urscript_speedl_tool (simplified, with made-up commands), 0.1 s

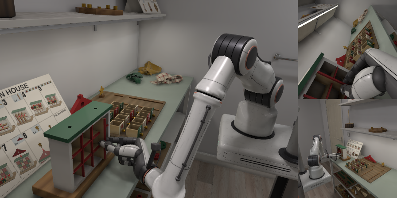R -119 452 679, -95 -1 31, 30 14 94, 0, tips 21 54 176, 24 74 178, 9 64 89, -14 61 79, -31 60 72. Base. Camera 1427, 3 38 92, 100 -7 0

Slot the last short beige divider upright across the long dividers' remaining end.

speedl(in_tool([-0.005, -0.002, 0.024, 0.00, 0.00, 0.00]), a=5)
rq_move(255)
set_thumb([0.000, 0.000, 0.000])
set_index([0.000, 0.000, 0.000])
set_middle([0.000, 0.000, 0.000])
set_ring([0.000, 0.000, 0.000])
set_little([0.000, 0.000, 0.000])
set_base([0.000, 0.000, 0.00])
